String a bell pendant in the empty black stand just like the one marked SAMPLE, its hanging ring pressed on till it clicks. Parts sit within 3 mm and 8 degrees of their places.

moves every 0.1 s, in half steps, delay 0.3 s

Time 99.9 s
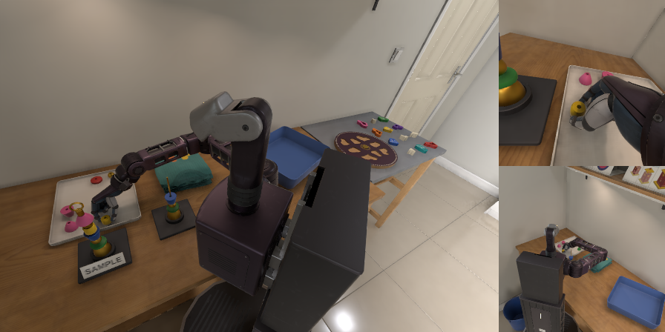C540 R396658360507589455401500485014t513521604i513558605m505537563r492533555l482533550e471616423

Rt501508498i501492498m500500497
Rm500500497r500500498l500500498
Rt501507499r500500498l500500498
Rm500500497r500500498
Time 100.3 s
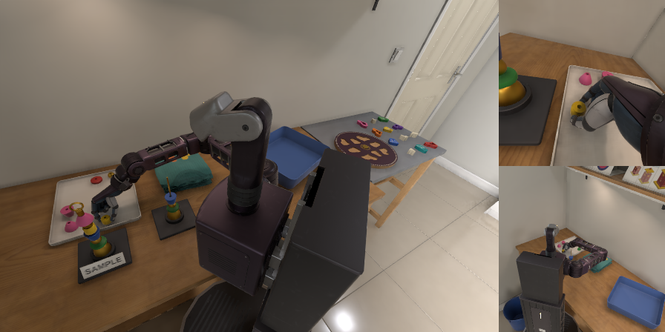C540 R396659360507589455401500485012t513522604i513557605m505537560r492534553l482533548e471616423

Rr500500498l500500498
R500492497
R500480497m500500498r500501498l500501498
R507464500
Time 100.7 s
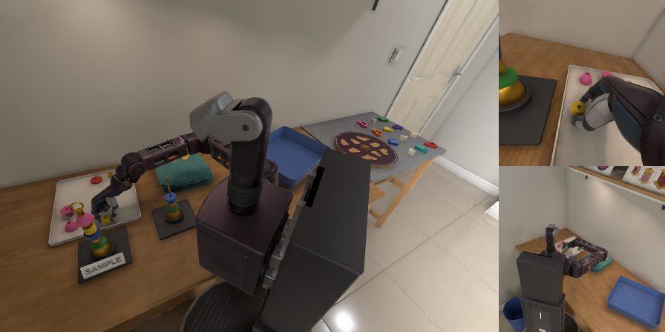C540 R396659360507589455401500485012t513522604i513557605m505537557r492533551l482533546e471616423

R517450503500498500500
R530436508500492500500m500501498r500501499l500501499
R544426513500486500500
R554422518500482500500e536456526
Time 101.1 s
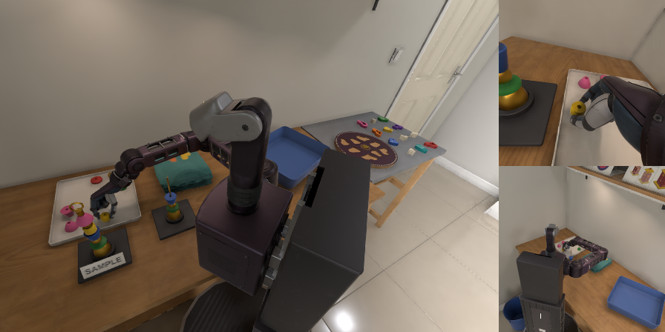C540 R397653360507589455401500485012t513522604i513557605m505537555r492534549l482534544e471615424

R560422519500480500500
R565420520500478500500
R568422520502478499500
R571426524500478497500
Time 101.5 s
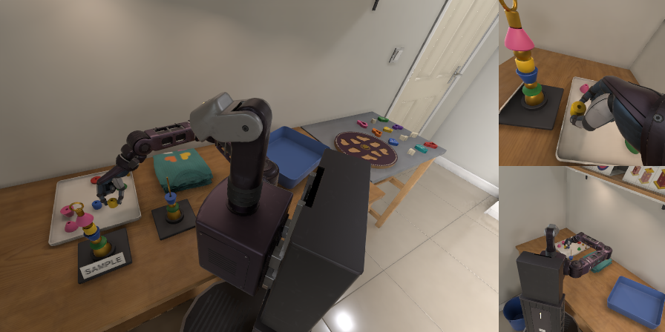C540 R407638364511589456403499475013t513522604i513557605m505538553r492535548l482535543e477607429

R573430524499478498500
R576436525499478498500
R581440524502478499500
R578446521502480499500
